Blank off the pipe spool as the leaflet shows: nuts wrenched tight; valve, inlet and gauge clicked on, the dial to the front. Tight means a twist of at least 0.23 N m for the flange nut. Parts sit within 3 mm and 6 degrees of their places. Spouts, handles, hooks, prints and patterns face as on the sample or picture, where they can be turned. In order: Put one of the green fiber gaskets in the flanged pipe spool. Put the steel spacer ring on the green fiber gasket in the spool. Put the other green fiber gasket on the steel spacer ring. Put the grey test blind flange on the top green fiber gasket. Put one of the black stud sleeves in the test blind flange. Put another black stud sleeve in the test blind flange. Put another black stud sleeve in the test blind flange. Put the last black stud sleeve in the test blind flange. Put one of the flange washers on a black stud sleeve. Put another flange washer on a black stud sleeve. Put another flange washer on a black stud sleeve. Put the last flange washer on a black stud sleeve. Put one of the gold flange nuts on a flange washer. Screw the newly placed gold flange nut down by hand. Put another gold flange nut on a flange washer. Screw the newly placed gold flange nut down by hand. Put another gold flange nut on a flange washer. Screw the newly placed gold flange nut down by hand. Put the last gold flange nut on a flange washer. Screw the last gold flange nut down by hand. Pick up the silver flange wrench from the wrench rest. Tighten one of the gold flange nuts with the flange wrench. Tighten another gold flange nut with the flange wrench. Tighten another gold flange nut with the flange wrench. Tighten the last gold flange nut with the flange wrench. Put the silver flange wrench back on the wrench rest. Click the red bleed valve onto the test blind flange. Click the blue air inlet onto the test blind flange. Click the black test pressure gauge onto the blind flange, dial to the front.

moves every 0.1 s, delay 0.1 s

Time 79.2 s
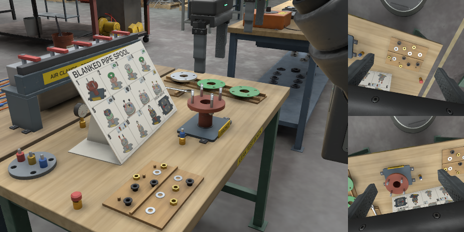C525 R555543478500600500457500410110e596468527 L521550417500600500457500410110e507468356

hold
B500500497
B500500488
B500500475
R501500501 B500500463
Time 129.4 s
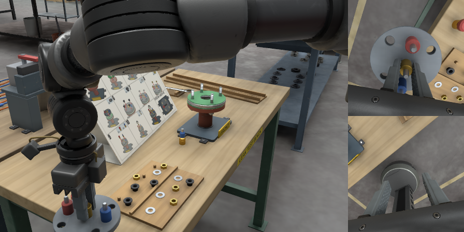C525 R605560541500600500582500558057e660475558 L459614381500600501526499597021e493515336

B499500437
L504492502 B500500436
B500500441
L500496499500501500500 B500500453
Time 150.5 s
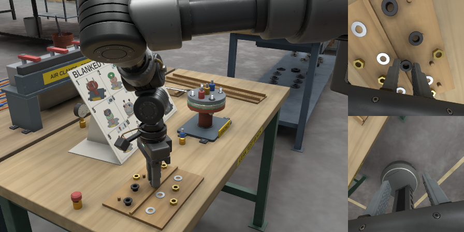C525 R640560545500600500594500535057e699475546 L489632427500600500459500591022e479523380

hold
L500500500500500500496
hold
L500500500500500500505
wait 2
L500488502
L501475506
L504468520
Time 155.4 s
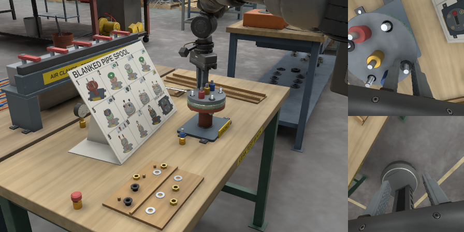C525 R640560545500600500594500535057e699475546 L526604526500600500459500591028e526513468

L500498500
L500488500
L499477499
L495469494500501500500
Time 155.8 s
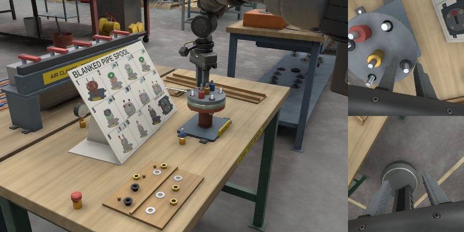C525 R640560545500600500594500535057e699475546 L526603526500600500459500591030e526512468

L490470487500503499500
L479484476500505499500
L469501465500507500500e462491472
L464512459500509500500e459496467
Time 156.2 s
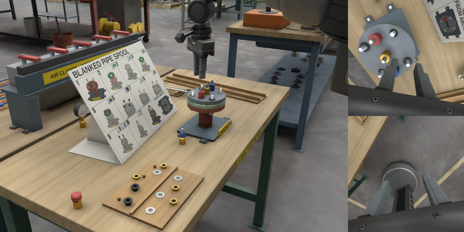C525 R640560545500600500594500535057e699475546 L522592521500600500462500593030e518504462

L464514459500510500500
L464516457500510500500
L466515457500509500500
L468515456499509500500
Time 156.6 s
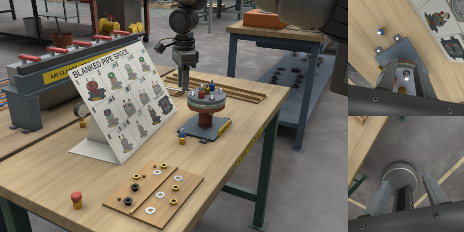C525 R640560545500600500594500535057e699475546 L507598504500600500475499597030e502503447

L470515455499509500500
L472515453500510500500e475501461
L474515451500510500500
L478515450500509500500
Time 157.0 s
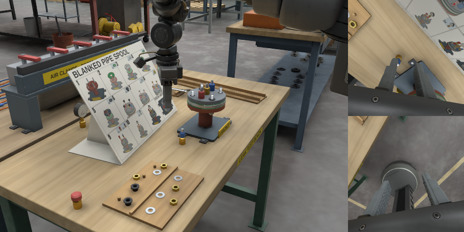C525 R640560545500600500594500535057e699475546 L495604485500600500488500599030e490505431

L481515449500509500500
L483515449500509500500e481513451
L484515448500509500500
L486515447500509500500e487514449
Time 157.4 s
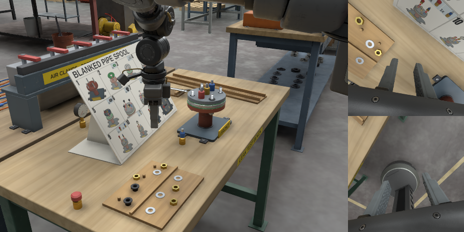C525 R640560545500600500594500535057e699475546 L487610464500600500502500600030e482508412

L487514447500509500500e490516447
L486515446499509500500
Re499500500 L486515448499509500500e497516449
L487514450500509500500
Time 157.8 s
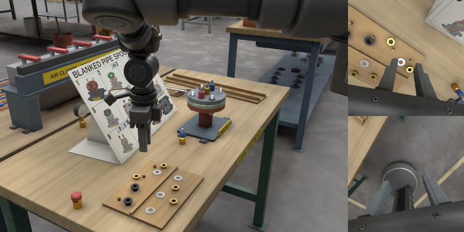C525 R640560545500600500594500535057e699475546 L482616441500600500515500599030e478514390

L489514455500508500500
L492516469500506500500
L496517486
L499512496
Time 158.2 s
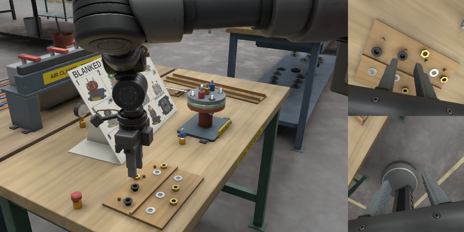C525 R640560544500600500594500535057e699475546 L478623423500600500526500597030e479519373

L500505500
hold
hold
hold
